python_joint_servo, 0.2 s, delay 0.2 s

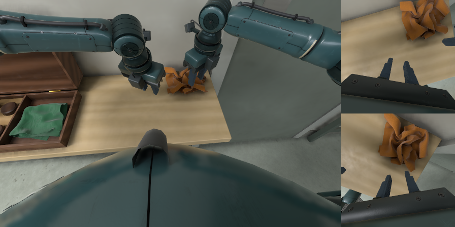R joints 80 35 -80 96 79 -90 23, 495 -128 945, 8 6 -99, 60 -80 0, 36. L joints 96 24 -102 105 79 -71 55, 461 28 947, 25 -11 -96, -48 -88 -2, 30. Torso joints 397. Base. Head -5 55. Camera 101 -6 1314, 57 -5 -82, -9 -100 0
right.servo_j([1.390, 0.611, -1.394, 1.681, 1.387, -1.564, 0.404])
right.gripper.move(0.036)
left.servo_j([1.678, 0.424, -1.776, 1.839, 1.379, -1.242, 0.963])
left.gripper.move(0.030)
torso.move(0.397)
base.move(0.000, 0.000, 0.000)
head.move(-0.089, 0.960)

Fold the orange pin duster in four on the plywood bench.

right.servo_j([1.354, 0.726, -1.381, 1.662, 1.401, -1.503, 0.076])
left.servo_j([1.619, 0.247, -1.741, 1.492, 1.536, -1.270, 0.526])
